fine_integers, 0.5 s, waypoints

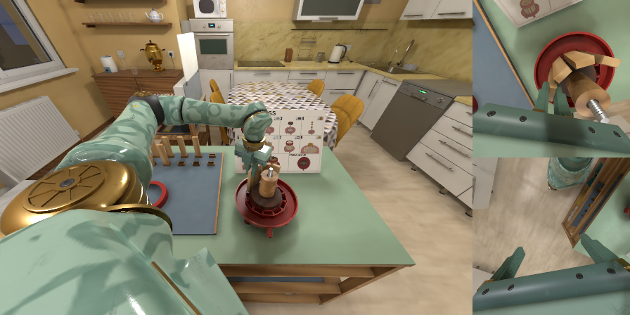R 390 -271 378, 0 0 -100, 0 100 0, 110. L 431 336 158, 0 0 -100, 31 -95 0, 11. Base. Head 50 40. Camera 133 65 563, 49 59 -64, 76 -64 0
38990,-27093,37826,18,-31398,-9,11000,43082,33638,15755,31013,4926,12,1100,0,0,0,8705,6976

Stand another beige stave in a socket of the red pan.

38983,-27079,37830,17,-31397,-11,11000,43047,33706,15215,31070,4936,-67,3000,6,-1,0,8700,6977
